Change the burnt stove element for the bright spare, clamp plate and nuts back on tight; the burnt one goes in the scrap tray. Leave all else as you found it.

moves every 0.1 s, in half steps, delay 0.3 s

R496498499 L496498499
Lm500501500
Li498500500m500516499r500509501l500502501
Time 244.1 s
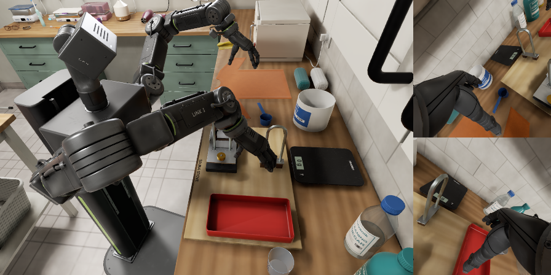C543 R527632364500600500593500464081t513490603i518589604m503590605r489590602l476588586e457571316 L530612468500600500407500536081t513510603i518411604m503410605r489410602l476412586e448592513

Li497500500m500537488r500536496l502520506
Li496500500m501547468r502553473l505545497
Li497500500m502535463r502543457l506551473
Lm501515474r502520462l503531461
Lr501503481l502510471
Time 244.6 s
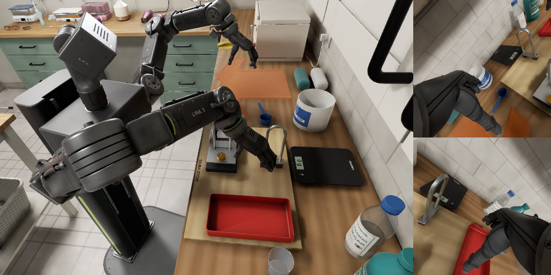C543 R527632365500600500593500464081t513490603i518589604m503590605r489590602l476588586e457570316 L530612468500600500407500536068t513510603i515411604m504448592r489447596l478435591e448592513

Lm500501495l500500487
Lm500500496r500499496l501500495
Rm500499500
Ri498500500m500484499r500491501l500498501 Lr500500498
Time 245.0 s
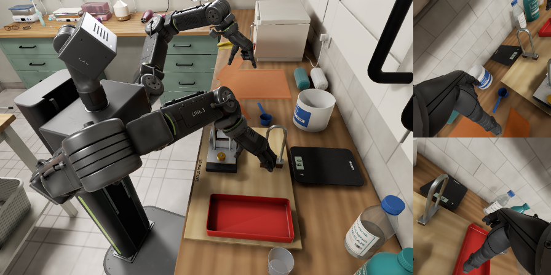C543 R527632365500600500593500464081t513490603i518589604m503590605r489590602l476588586e457570316 L530612468500600500407500536061t513511603i513412604m505463566r492467558l482468553e448592513

Ri496500500m500463488r500464495l502480506
Ri496500500m501453468r502447473l505455497
Ri497500500m502465463r502457456l506449473
Rm501485474l503469461
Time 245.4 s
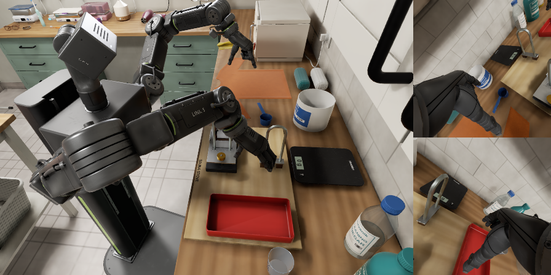C543 R527632365500600500593500464078t513490603i516589604m503571603r489576603l477582589e457570316 L530612468500600500407500536061t513511603i513412604m505463563r492466556l482467550e448592513

Rr501497482l502490471
Rm500499495l500500487
Rm500500496r500501496l501500495 Li500501500
R499486498t500506501i500495501 L498490500t500494501i500506501e499490496
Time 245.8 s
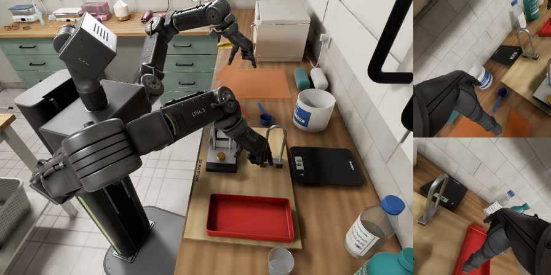C543 R527632365500600500593500464061t513489603i513589604m505537567r491533560l482533555e457570316 L530612468500600500407500536061t513511603i513412604m505463563r492466556l482467550e448592513

R499468498t500511501i500489501 L498476500t500489501i500511501e494474490
R497438497t500512501i500488501r500500499 L497464497t500488501i500511500e492460483
R495414497t500512500i500487500e478472507 L497458497t500487500e488454481
R479408486500498500500t500503500i500498500e456456503 L497466497t500489500i500507499e490462483
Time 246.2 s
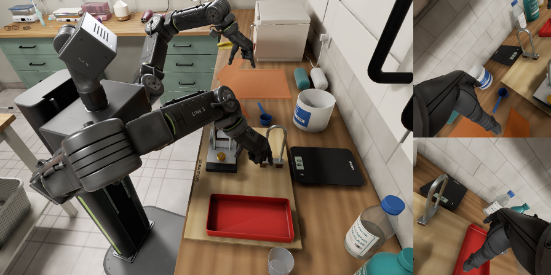C543 R527630364500600500593500464052t513495604i513583605m505537563r492534556l482533550e456570316 L530611468500600500407500536051t513505604i513419606m505463563r492466556l482467550e447591513

R455420472500494500500t501515500i501484500m500500498r500500498l500500499e432446491 L496480499t500485500i500512500m500500499r500500499l500500499
R431446456500490500500t500504500i500497500m501500500r500500499l500500499e416454464 Lt500498500i500501500r499500500l499500500
R412472441500486500500t500503500i500497500l500501500e410472438 Lt500493499i500508499r500500499l500500499
R405492435500486500500t499499500i499503500m500500501r500500501l500500501 Lt500503500i500497500r500500501l500500501
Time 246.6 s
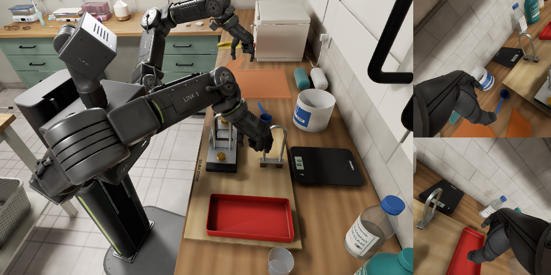C543 R525615363500600500594500465035t513506605i513571606m505537562r492534556l482533550e449563316 L530605468500600500407500536030t513490605i513432605m505463563r492466556l482467550e445584510

R405502433500486500500 Lm500500501l501500500
R418506442500488500500
R431504454500490502500
R454504470500492502500 Lr500500499
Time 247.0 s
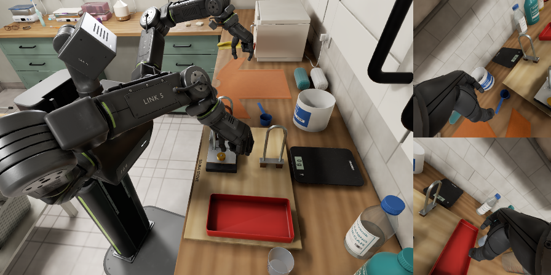C543 R509612352501600500596499473030t513510605i513568606m505537563r492534556l482533550e433560304 L530605468500600500407500536028t513488605i513433606m505463562r492467556l482467550e445584510

hold
R491500494
hold
hold
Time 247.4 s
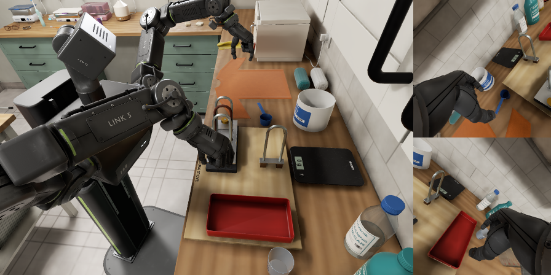C543 R500613346500600500598500478030t512510605i512568606m505537563r492534556l482533550e425563295 L530605468500600500407500536030t513490605i513431606m505463563r492467555l483467550e445584510

hold
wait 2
R494498499 L495496497
hold
hold
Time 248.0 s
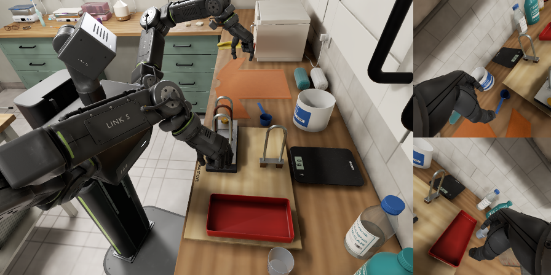C543 R500613346500600500598500478030t512510605i512568606m505537563r492534556l482533550e425563295 L530605468500600500407500536030t513490605i513431606m505463563r492467555l483467550e445584510

R495498497
L496498499
hold
hold
L496500499
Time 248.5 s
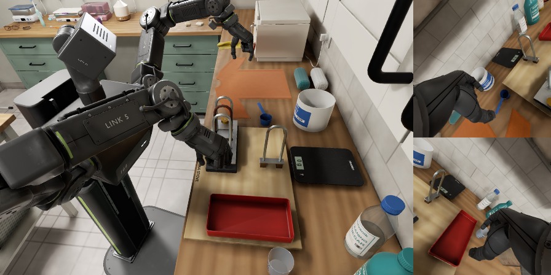C543 R500613346500600500598500478030t512510605i512568606m505537563r492534556l482533550e425563295 L530605468500600500407500536030t513490605i513431606m505463563r492467555l483467550e445584510

L493502502496500499500
L493506504492498500500
L490510506487498501500e499530514
L488516505485500502500e501542519
R498500500 L487522501481502503500e504556524
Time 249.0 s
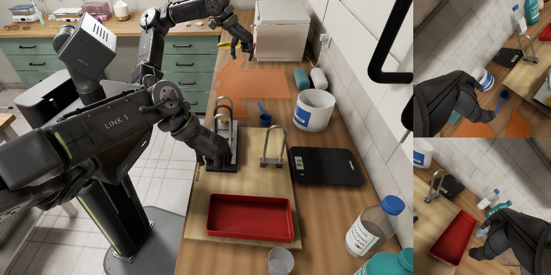C543 R500613346500600500598500478030t512510605i512568606m505537563r492534556l482533550e425563295 L529606468500600498406501535030t513490605i513431606m505463563r492467555l483467550e444585510

L488526497477502502500e504564524
L489528487474504504500e513572522
L490528475474508504500e522578520
L491526461474514506500e535578515
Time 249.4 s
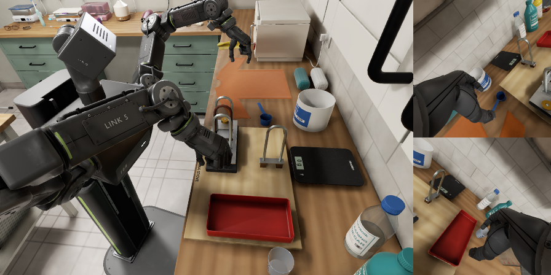C543 R500613346500600500598500478030t512510605i512568606m505537563r492534556l482533550e425563295 L527609468498599486407503535030t513490605i513431606m505463563r492467555l483467550e444594514

L493522445474518504500e549576508
L492516432476522504500e557568502
L491506419481526503500e567560496
L488498408487530501500e575546490
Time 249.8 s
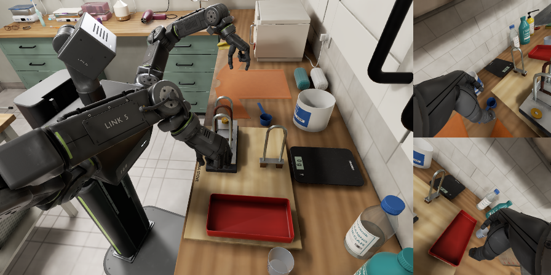C543 R500613346500600500598500478030t512510605i512568606m505537563r492534556l482533550e425563295 L526614462494595471409507541030t513490605i513431606m505463563r492467555l483467550e449608517

Re500502498 L483488403492532498500e581532481
L477480402499532496500e580512479
Re499494506 L471474404503532495500e577496474
L467470411510530492500
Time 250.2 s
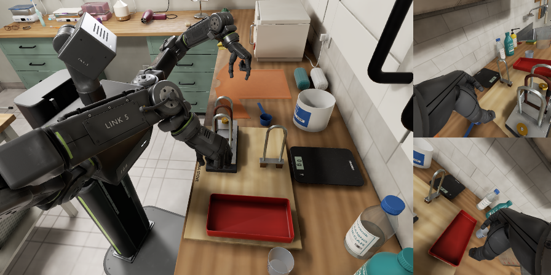C543 R500613346500600500598500478030t512510605i512568606m505537563r492534556l482533550e425563295 L525615447487592463417510555030t513490605i513431606m505463563r492467555l483467550e462617515

L462468420515526489500
L461470433519522488500e551456469
L463472443522518487500e533444475
L464474456522512487500e520436478
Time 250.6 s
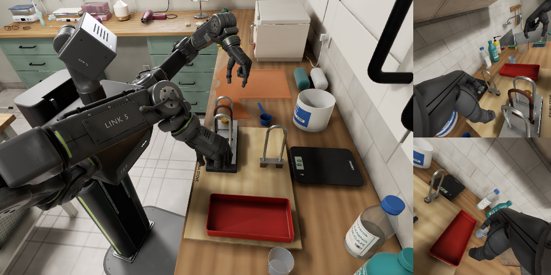C543 R500613346500600500598500478030t512510605i512568606m505537563r492534556l482533550e424563295 L520610432485595471429510570030t513490605i513431606m505463563r492467555l483467550e474614511

L467476469522506485500e509436480
L470476478522504487500e502440484
L475480485520502486500e495444486
L480484491517500488500e493452488
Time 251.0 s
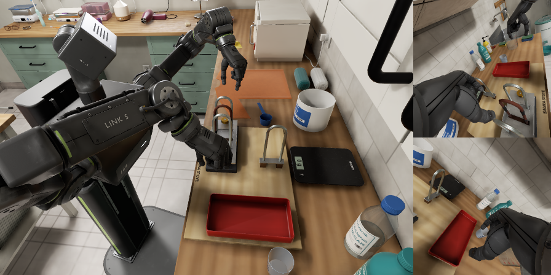C543 R500613346500600500598500478030t512510605i512568606m505537563r492534556l482533550e424562295 L514606424491598485436506577030t513490605i513431606m505463563r492467555l483467550e479604507

L483488496515498491500e490460491
L486490499512496493500e491470494
Le493480496
L494494500505498497500
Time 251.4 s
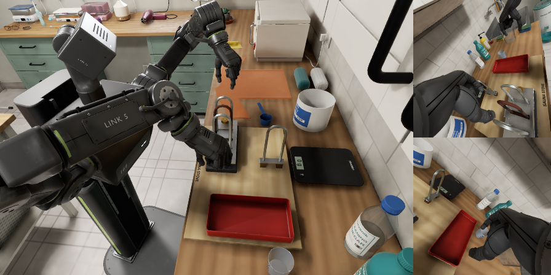C543 R500613346500600500598500478030t512510605i512568606m505537563r492534556l482533550e424562295 L511604422498600496436501577030t513490605i513431606m505463563r492467555l483467550e478596505

hold
hold
hold
R496498499
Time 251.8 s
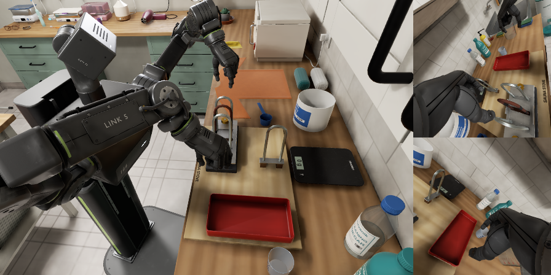C543 R500613346500600500598500478030t512510605i512568606m505537563r492534556l482533550e424562295 L510603422500600500435500576030t513490605i513431606m505463563r492467555l483467550e477593504

R496488499e502490500 L496488499e500490500
R496472499e502472500 L497472497e500472500
R498454500e502456500 L497454497e500456500
R496446499e502450500 L496446499e500448500
R496450499e502450500 L498450500e500450500
R496464499e502462500 L498464500e500464502
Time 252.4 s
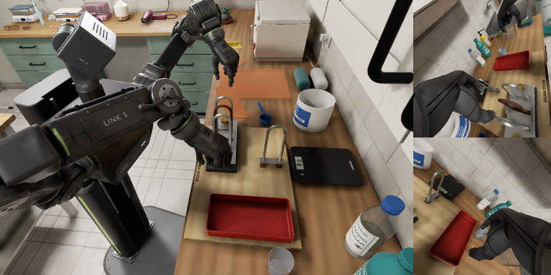C543 R500610346500600500598500478030t512510605i512568606m505537563r492534556l482533550e424559295 L510600422500600500435500576030t513490605i513431606m505463563r492467555l483467550e477589504

R498482500e502480500
Re502494500
hold
hold
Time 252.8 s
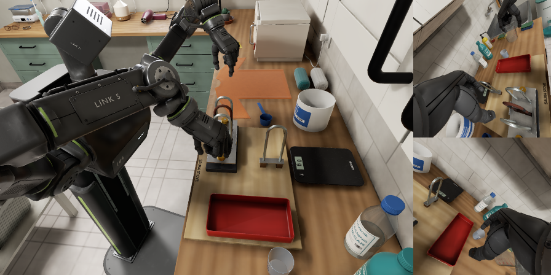C543 R500602346500600500598500478030t512510605i512568606m505537563r492534556l482533550e424551295 L510592422500600500435500576030t513490605i513431606m505463563r492467555l483467550e477582504

hold
hold
B495500509
B487500524
B477499541
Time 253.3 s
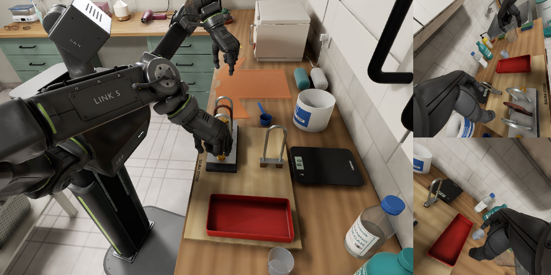C543 R500602346500600500598500478030t512510605i512568606m505537563r492534556l482533550e424551295 L510592422500600500435500576030t513490605i513431606m505463563r492467555l483467550e477582504

B470499554
B465498562
B465498563
B468498558
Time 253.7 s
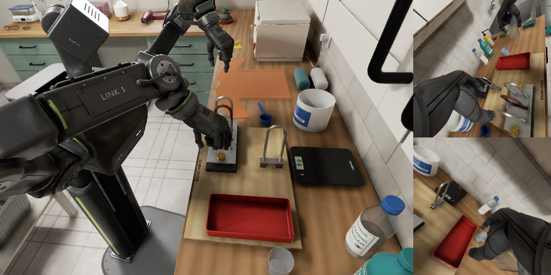C543 R498602356500600500599500487030t512510605i512568606m505537563r492534556l482533550e427551301 L502592433499600500429499570030t513490605i513431606m505463563r492467555l483467550e456582514

B475499547
B483499531
B493500514
hold
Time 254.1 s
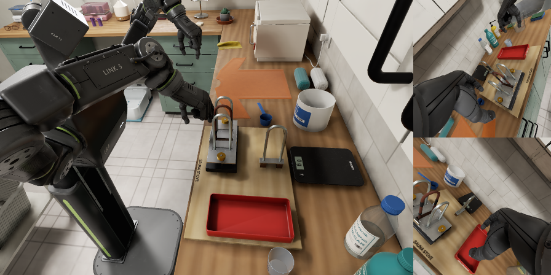C543 R489601378500600500600500505030t512510605i512568606m505537563r492534556l482533550e431552310 L479592454500600500417500556030t513490605i513431606m505463563r492467555l483467550e423582525

hold
hold
hold
hold
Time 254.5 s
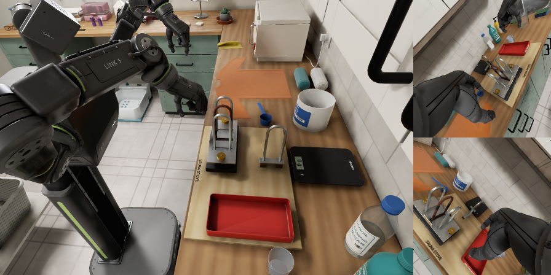C543 R488602382500600500600500509030t512510605i512568606m505537563r492534556l482533550e431551311 L474592458500600500415500553030t513490605i513431606m505463563r492467555l483467550e418582526

hold
hold
hold
hold
